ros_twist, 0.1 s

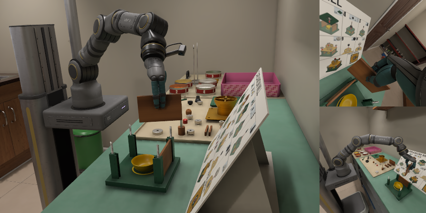R 517 -415 1012, 1 -6 -100, 23 -97 7, 0, tips 13 32 104, 20 44 105, 5 44 105. Base. Camera 707 -1046 1203, -28 92 -29, 96 27 -6

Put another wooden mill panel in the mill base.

twist: {linear: {x: -0.129, y: -0.091, z: -0.069}, angular: {x: 0.01, y: 0.03, z: -0.46}}
gripper: {position: 0.000}
thumb: {thumb_x: 0.000, thumb_y: 0.000, thumb_z: 0.000}
index: {index_x: 0.000, index_y: 0.000, index_z: 0.000}
middle: {middle_x: 0.000, middle_y: 0.000, middle_z: 0.000}
cmd_vel: {linear: {x: 0.000, y: 0.000}, angular: {z: 0.00}}
